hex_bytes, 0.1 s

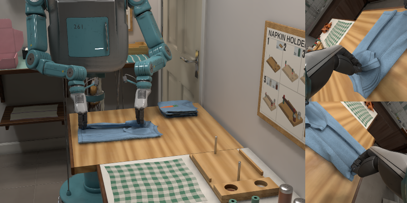R -300 653 1561, -3 98 18, 18 18 -97, 0, tips 15 45 122, 21 52 125, 4 52 124. L -57 637 1569, 0 98 18, 3 -18 98, 0, tips 15 -39 125, 21 -52 126, 6 -51 125. Base. Camera 684, 0 33 94, 100 1 0

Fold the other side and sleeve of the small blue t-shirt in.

8078297F97F17FD801FFF8008008008008008008008008007F97D980B82E80081AFFF800800800800800800800800800800800800
